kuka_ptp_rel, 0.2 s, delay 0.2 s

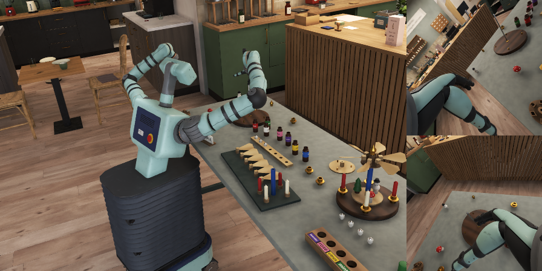R joints 131 73 -75 95 -84 80 -105, 575 -72 279, -19 82 -54, 81 -19 -56, 81, tips 13 -10 103, 18 89 104, 3 90 105. L joints 41 102 17 102 140 -101 35, 503 378 222, 0 0 -100, -91 42 0, 81, tips 13 10 103, 18 -89 104, 3 -90 105. Torso joints 85. Base. Camera -691 -1504 928, 50 74 -45, 79 -60 -10

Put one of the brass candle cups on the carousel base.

R: PTP_REL {A1 -5.05, A2 0.10, A3 1.86, A4 -2.98, A5 16.47, A6 -12.69, A7 20.79}
L: PTP_REL {A1 -0.05, A2 -0.09, A3 -0.06, A4 0.06, A5 -0.12, A6 0.06, A7 -0.01}
